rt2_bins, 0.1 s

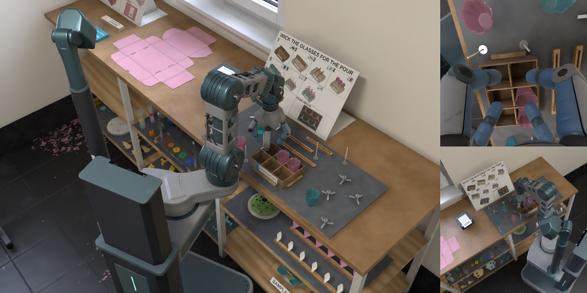R 441 -174 122, 0 0 -100, 28 -96 0, 57, tips 0 -38 158, 38 0 157, 0 38 157, -38 0 158. Base. Camera -783 -666 1385, 62 35 -70, 46 -89 -4

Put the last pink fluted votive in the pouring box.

0 129 150 127 127 129 122 164 128 128 128 128 128 128 128 128 128 128 128 128 128 128 128
